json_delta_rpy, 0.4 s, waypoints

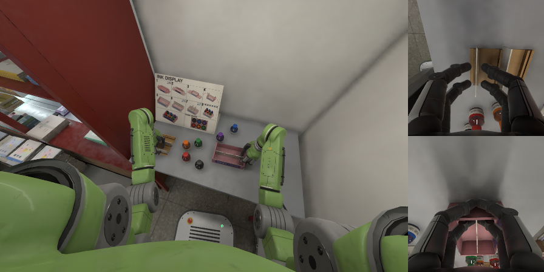R 454 -169 33, 3 22 -98, -99 14 0, 0, tips 18 -6 146, 18 7 146, -18 7 147, -18 -7 147. L 445 317 48, 0 0 -100, 98 -18 0, 16, tips 18 16 147, 18 -16 147, -18 -16 146, -18 17 146. Base. Camera 104 10 723, 56 7 -82, 13 -99 0

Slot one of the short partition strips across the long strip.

{"right": {"position": {"x": 0.0, "y": 0.1, "z": 0.0}, "thumb": {"thumb_x": 0.0, "thumb_y": 2.5, "thumb_z": -1.0}, "index": {"index_x": 0.0, "index_y": -3.5, "index_z": -0.8}, "middle": {"middle_x": 0.0, "middle_y": -6.4, "middle_z": -2.8}, "ring": {"ring_x": 0.0, "ring_y": 5.2, "ring_z": -2.4}}, "left": {"position": {"x": 0.5, "y": -0.3, "z": -9.8}, "rotation": {"roll": 0.0, "pitch": -0.2, "yaw": 0.0}, "grip": 0.00, "thumb": {"thumb_x": 0.0, "thumb_y": -8.4, "thumb_z": 0.0}, "index": {"index_x": 0.0, "index_y": 9.3, "index_z": 0.1}, "middle": {"middle_x": 0.0, "middle_y": 7.9, "middle_z": 0.1}, "ring": {"ring_x": 0.0, "ring_y": -6.3, "ring_z": 0.0}}, "base": {"forward": 0.0, "left": -0.1, "turn_left": 0.0}}
